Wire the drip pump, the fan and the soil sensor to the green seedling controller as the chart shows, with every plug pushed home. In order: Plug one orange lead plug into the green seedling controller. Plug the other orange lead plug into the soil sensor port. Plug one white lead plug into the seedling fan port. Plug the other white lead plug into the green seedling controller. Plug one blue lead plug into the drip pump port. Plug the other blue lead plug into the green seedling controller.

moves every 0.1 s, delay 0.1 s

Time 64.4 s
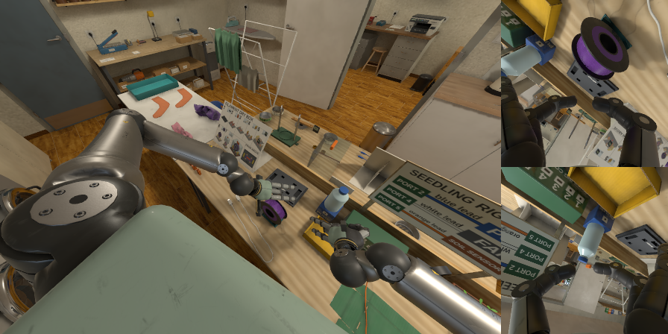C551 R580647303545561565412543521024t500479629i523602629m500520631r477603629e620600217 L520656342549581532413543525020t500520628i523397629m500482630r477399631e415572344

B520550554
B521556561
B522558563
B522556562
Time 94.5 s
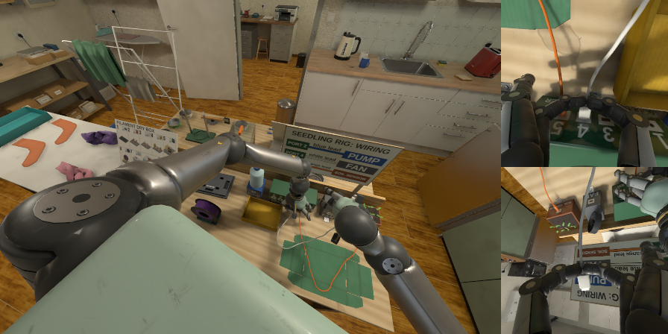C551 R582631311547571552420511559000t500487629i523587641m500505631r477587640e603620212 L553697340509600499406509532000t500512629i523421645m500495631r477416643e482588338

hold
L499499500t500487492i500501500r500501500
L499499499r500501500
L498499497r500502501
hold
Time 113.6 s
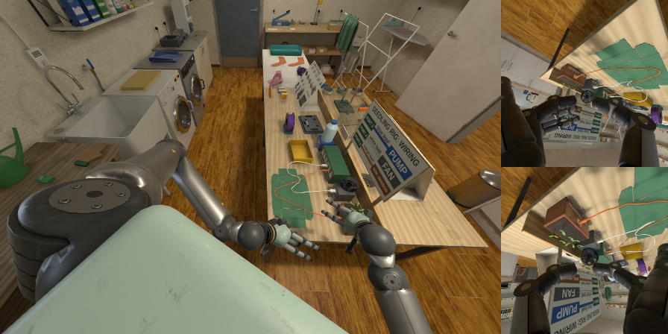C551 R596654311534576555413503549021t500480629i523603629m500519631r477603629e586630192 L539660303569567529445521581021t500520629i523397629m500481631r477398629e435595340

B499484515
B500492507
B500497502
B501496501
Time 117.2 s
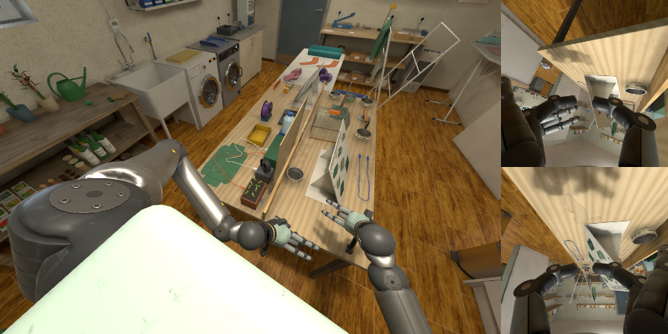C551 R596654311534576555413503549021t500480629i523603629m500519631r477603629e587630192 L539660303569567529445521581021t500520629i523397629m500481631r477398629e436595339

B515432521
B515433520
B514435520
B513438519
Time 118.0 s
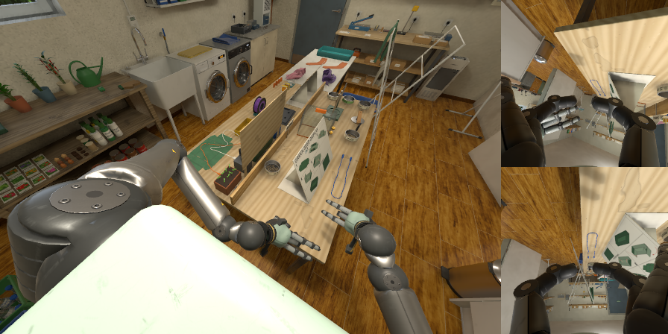C551 R596654311534576555413503549021t500480629i523603629m500519631r477603629e586630192 L539660303569567529445521581021t500520629i523397629m500481631r477398629e436595339

B510451515
B510453514
B510456513
B508460512
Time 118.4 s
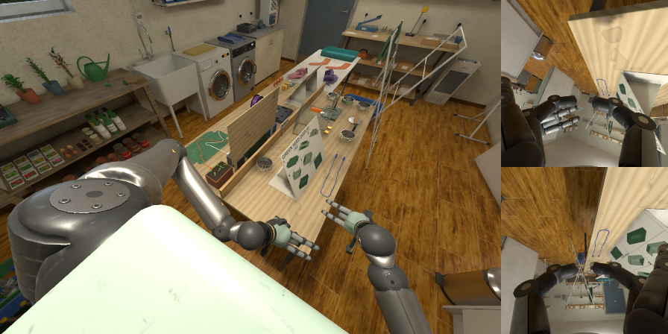C551 R596654311534576555413503549021t500480629i523603629m500519631r477603629e587630192 L539659303569567529445521581021t500520629i523397629m500481631r477398629e436595339

B507463511
B507468510
B506472509
B505475508
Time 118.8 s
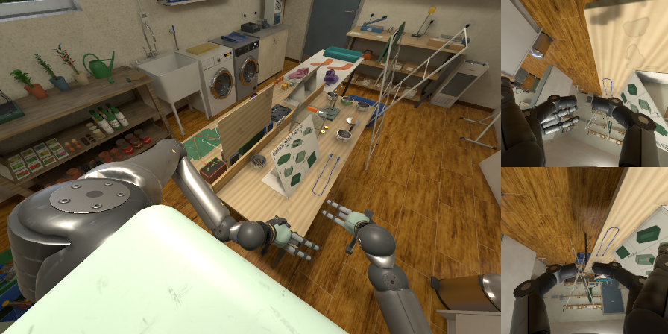C551 R596654311534576555413503549021t500480629i523603629m500519631r477603629e586630192 L539659303569567529445521581021t500520629i523397629m500481631r477398629e435595339

B504480506
B504484505
B503487504
B502491502
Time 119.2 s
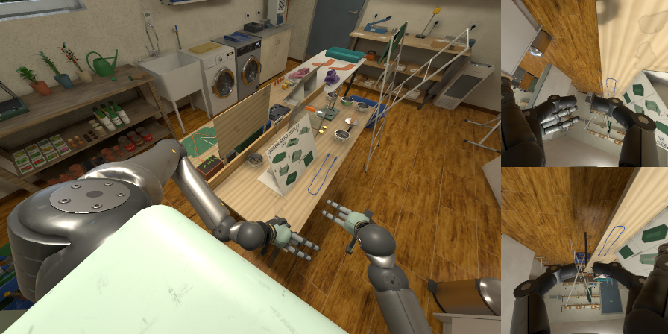C551 R596654311534576555413503549021t500480629i523603629m500519631r477603629e586630192 L539660303569567529445521581021t500520629i523397629m500481631r477398629e436595339

hold
B501497502
B503494505
B507487509
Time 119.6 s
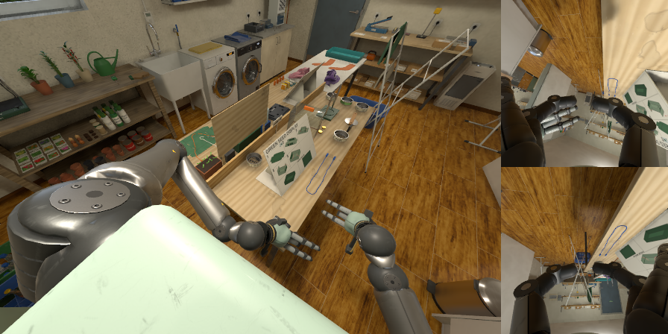C551 R596654311534576555413503549021t500480629i523603629m500519631r477603629e587630191 L539659303569567529445521581021t500520629i523397629m500481631r477398629e436595339

B511480513
B516473518
B519467521
B523461525
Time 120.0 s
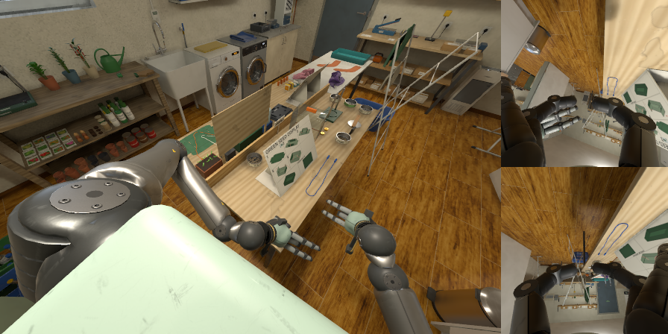C551 R597654311534576555413504549021t500480629i523603629m500519631r477603629e588630192 L540659303569567529446521581021t500520629i523397629m500481631r477398629e437595339

B525457529
B528453532
R500499499 B530449535
B533445537
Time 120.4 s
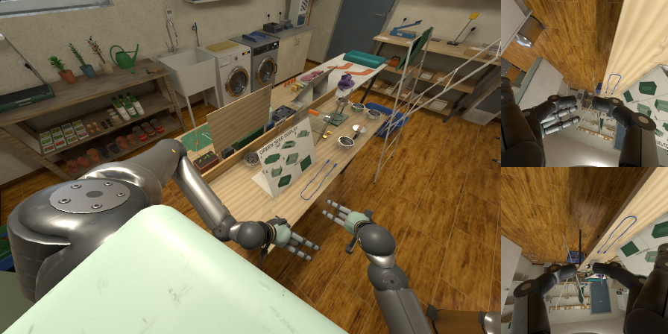C551 R596654311534576555413504549021t500480629i523603629m500519631r477603629e587630192 L540660303569567529445521581021t500520629i523397629m500481631r477398629e437595339

B535442539
B536441540
B537439541
B536440541
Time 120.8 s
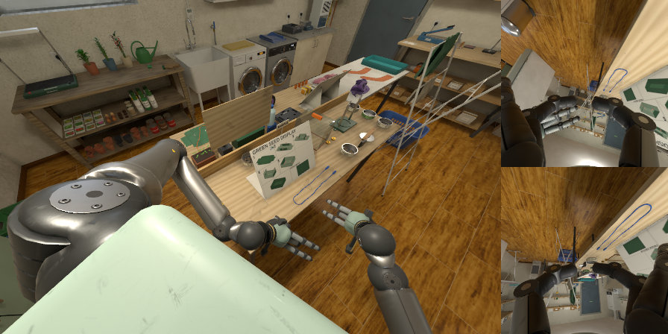C551 R596654311534576555413504549021t500480629i523603629m500519631r477603629e587630192 L540660303569567529445521581021t500520629i523397629m500481631r477398629e436595339

B536440541
B535441540
B536441540
B534445537
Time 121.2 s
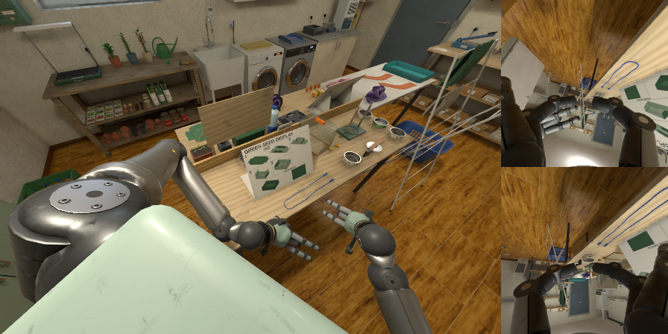C551 R596654311534576555413504549021t500480629i523603629m500519631r477603629e587630192 L539659303569567529445521581021t500520629i523397629m500481631r477398629e436595339

B531448535
B528451533
B527455530
B524460527
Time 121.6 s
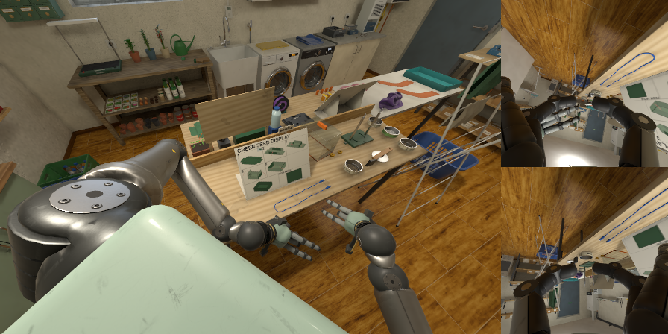C551 R596654311534576555413503549021t500480629i523603629m500519631r477603629e586630191 L539660303569567529445521581021t500520629i523397629m500481631r477398629e435595339

B520466523
B516472519
B513478515
B508484510
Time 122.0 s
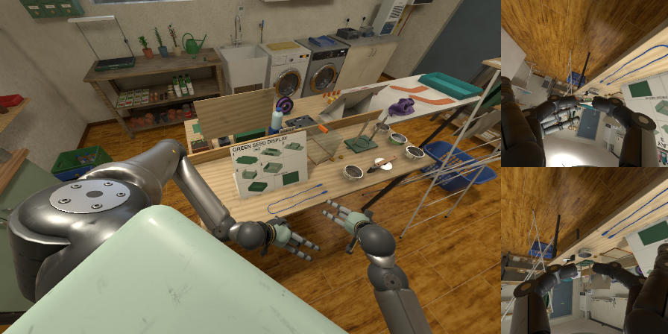C551 R596654311534576555413503549021t500480629i523603629m500519631r477603629e586630191 L539660303569567529445521581021t500520629i523397629m500481631r477398629e435595339

B504491505
B503497502
B506499501
B513496502
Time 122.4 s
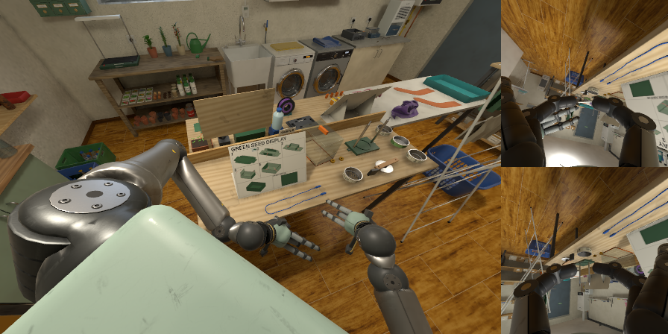C551 R596654311534576555413503549021t500480629i523603629m500519631r477603629e586630192 L539659303569567529445521581021t500520629i523397629m500481631r477398629e435595339

B521492504
B528490505
B534488506
B541486507
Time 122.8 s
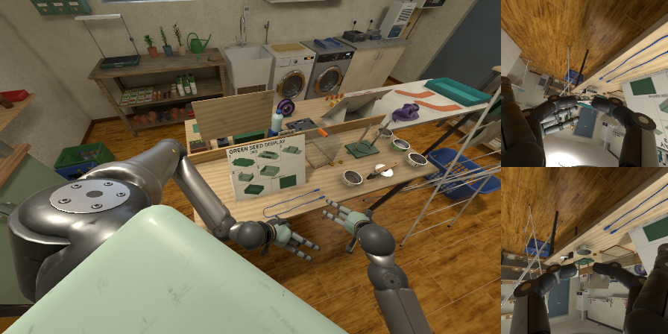C551 R597654311534576555413504549021t500480629i523603629m500519631r477603629e588630192 L540659303569566529446521581021t500520629i523397629m500481631r477398629e437595340

B546484509
B551483509
B555482510
B557481510
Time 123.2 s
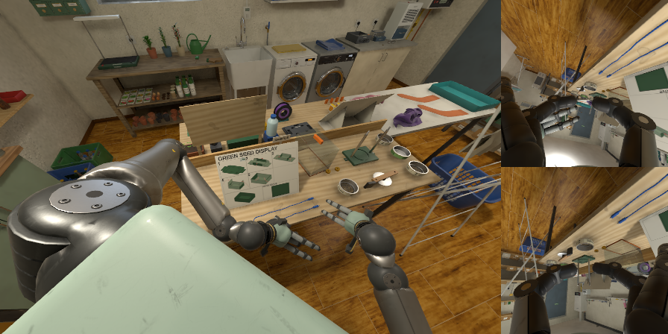C551 R596654311534576555413504549021t500480629i523603629m500519631r477603629e587630192 L540659303569567529445521581021t500520629i523397629m500481631r477398629e437595340

B558480511
B559480511
B558480510
B557480510
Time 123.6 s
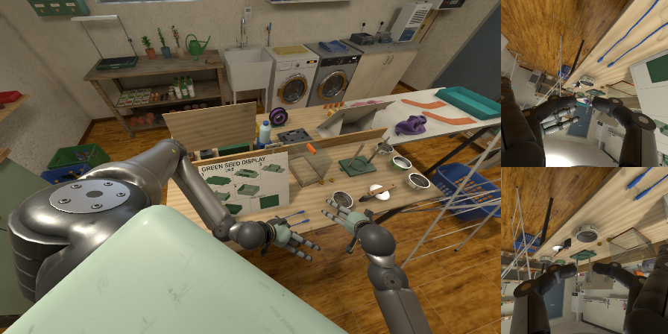C551 R596654311534576555413503549021t500480629i523603629m500519631r477603629e587630191 L539660303569567529445521581021t500520629i523397629m500481631r477398629e436595339

B556481510
B551483509
B547484508
B541486507
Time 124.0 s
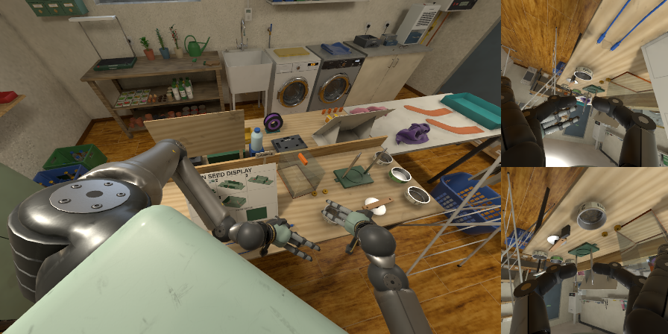C551 R596654311534576555413503549021t500480629i523603629m500519631r477603629e586630191 L539660303569567529445521581021t500520629i523397629m500481631r477398629e435595339

B535488506
B529490506
B522493504
B515495502
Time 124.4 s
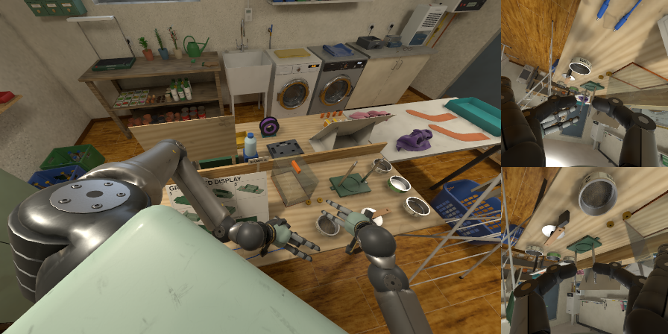C551 R596654310534576555413503549021t500480629i523603629m500519631r477603629e586630191 L539660303569567529445521581021t500520629i523397629m500481631r477398629e435595338

B507497501
hold
hold
hold
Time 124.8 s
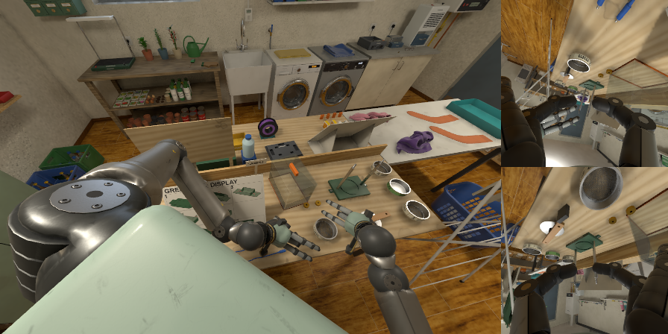C551 R596654310534576555413503549021t500480629i523603629m500519631r477603629e586630190 L539660303569567529445521581021t500520629i523397629m500481631r477398629e435595338

hold
hold
hold
hold
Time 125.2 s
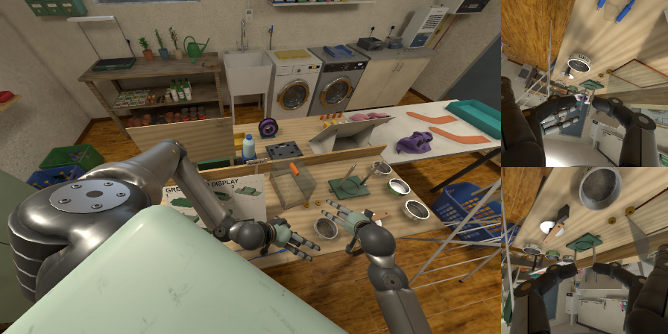C551 R596654311534576555413504549021t500480629i523603629m500519631r477603629e587630192 L539660303569567529445521581021t500520629i523397629m500481631r477398629e436595339

hold
hold
L499502499500502502500
L498505499499504505500
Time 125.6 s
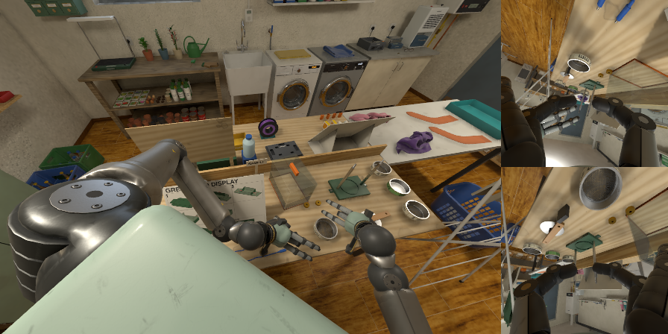C551 R596654311534576555413504549021t500480629i523603629m500519631r477603629e587630191 L539659303569567529445521581021t500520629i523397629m500481631r477398629e436595339

L497508500498506508500e500479511
L495511501498507510500e504477512
L494513502498508512500
L493515502498509514500
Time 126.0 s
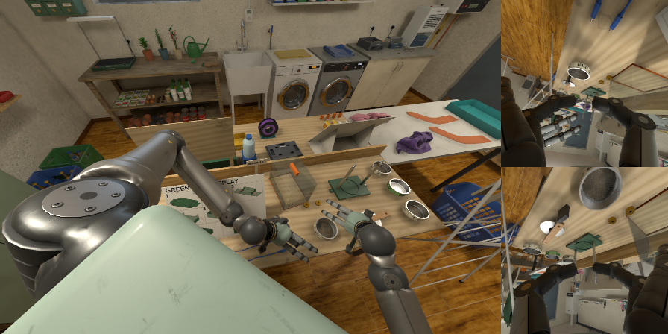C551 R596654311534576555413504549021t500480629i523603629m500519631r477603629e587630191 L539663303563574522450517585021t500520629i523397629m500481631r477398629e436588343

L492516502497510515500
L492517503497511517500
L492521503496513520500
L492525504496515523500
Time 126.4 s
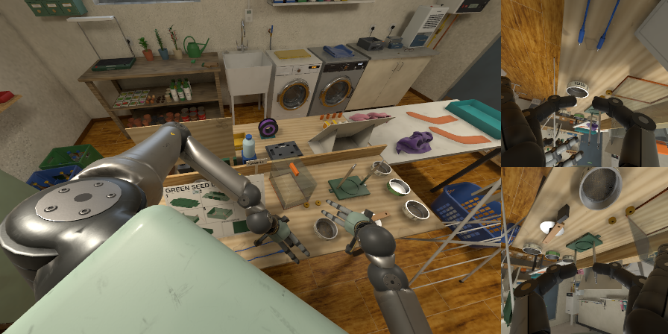C551 R596654311534576555413504549021t500480629i523603629m500519631r477603629e587630191 L535671304549587512460510591021t500520629i523397629m500481631r477398629e443584346

L491526504496515524500
L492524503496514523500
L493520502497512519500e542497496
L494515501498510515500
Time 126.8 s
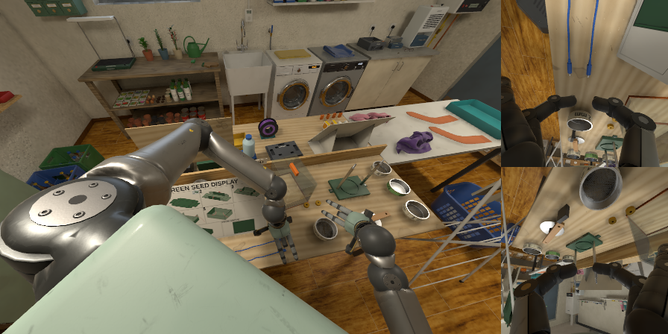C551 R596654311534576555413504549021t500480629i523603629m500519631r477603629e587630191 L531682306519598499478505597021t500520629i523397629m500481631r477398629e461582346

L496510500498507510500
L497506499499505507500
L498503500
hold
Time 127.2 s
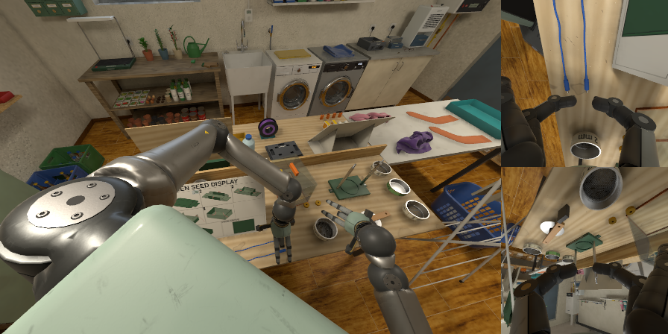C551 R596654311534576555413503549021t500480629i523603629m500519631r477603629e587630191 L528687307501600495489505599021t500520629i523397629m500481631r477398629e472582344

hold
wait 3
L499499499
L498499499
hold
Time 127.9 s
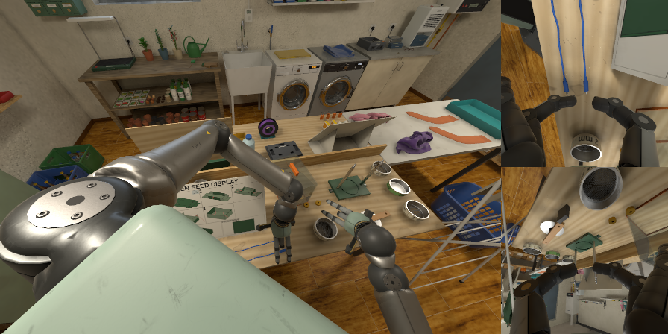C551 R596654311534576555413503549021t500480629i523603629m500519631r477603629e587630191 L528687307501600495489505599021t500520629i523397629m500481631r477398629e472582344

hold
hold
L499506498
L499514498499500500500
L499523499
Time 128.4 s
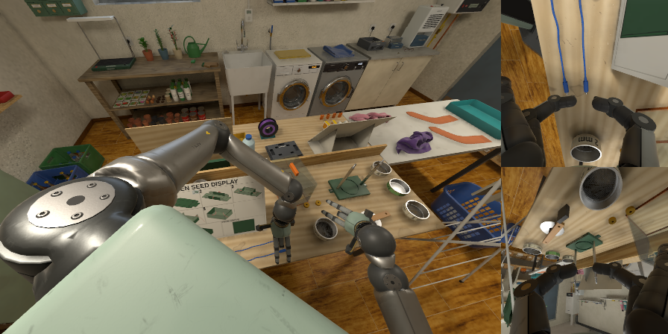C551 R596654311534576555413503549021t500480629i523603629m500519631r477603629e587630191 L528688307501600495489505599021t500520629i523397629m500481631r477398629e472582344

L498531499
L497532498
L498528498
L499522499
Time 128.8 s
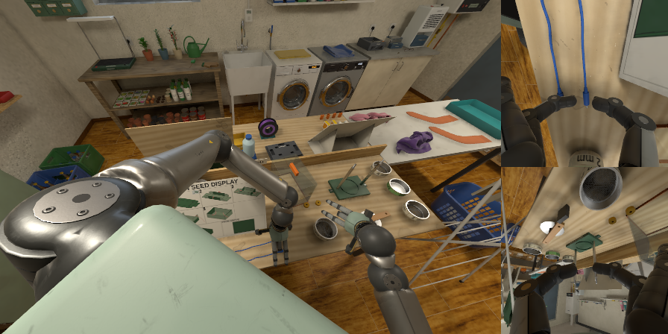C551 R596654311534576555413503549021t500480629i523603629m500519631r477603629e587630191 L528701306500600494489506599021t500520629i523397629m500481631r477398629e472589340

L499515499
L499509499
L500506500
hold
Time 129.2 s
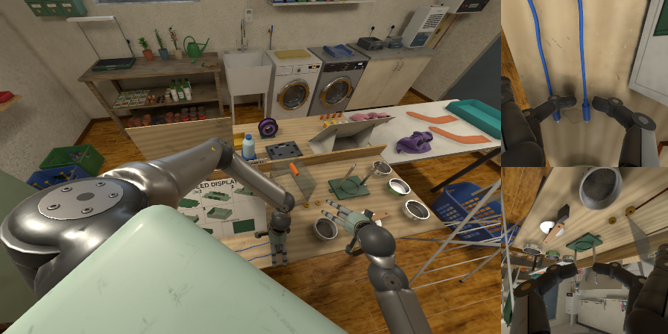C551 R596654311534576555413503549021t500480629i523603629m500519631r477603629e587630191 L527708306500600494489506599021t500520629i523397629m500481631r477398629e473594338

Lt500501501
hold
Lt500502502
hold
L501501499
Lt500500502m500502500
L501500499t500497502m500505500
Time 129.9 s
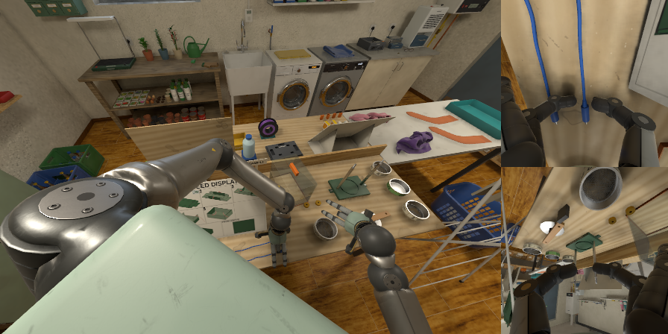C551 R596654311534576555413503549021t500480629i523603629m500519631r477603629e587630191 L528709307501600495489505599020t500519628i523397629m500481631r477398629e473594338

Lt500497501m500505500
Lt500497501m500505500
L500501498t500497501m500505500
Lm500505500
